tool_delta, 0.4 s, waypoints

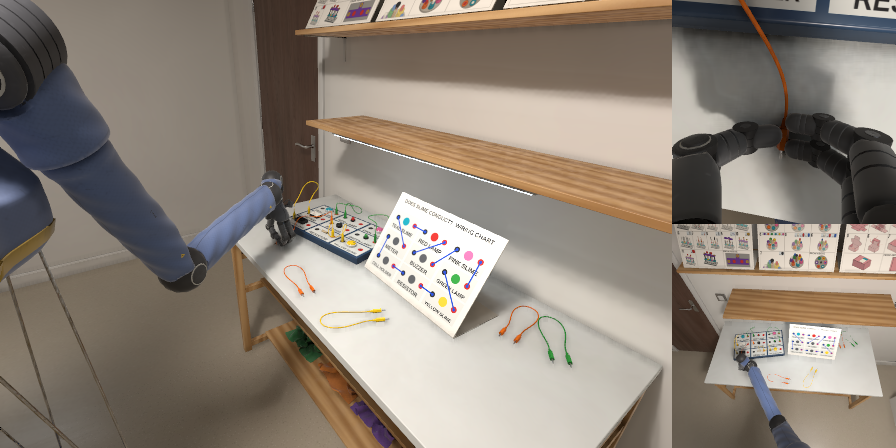R -215 681 1279, 6 100 6, 71 0 -70, 3, tips 0 -14 158, 15 11 160, -15 12 159. Base. Camera 691, 1 42 91, 100 -1 0

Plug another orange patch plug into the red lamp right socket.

R543519444501508501497t500504498i500496498m500496499 B500500500
